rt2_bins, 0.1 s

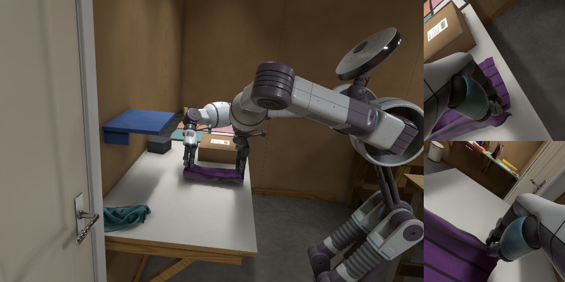R 793 -104 937, 0 24 -97, -1 97 24, 0, tips 21 46 155, 31 63 155, 5 58 153. L 543 -104 937, 1 25 -97, 1 97 25, 0, tips 21 -47 154, 30 -64 155, 6 -59 154. Base. Camera 635 1225 1509, 4 -95 -32, -100 -7 7

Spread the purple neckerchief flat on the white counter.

0 128 134 124 130 126 128 255 128 128 128 128 128 128 128 128 128 128 134 125 130 128 128 255 128 128 128 128 128 128 128 128 128 128 128 128
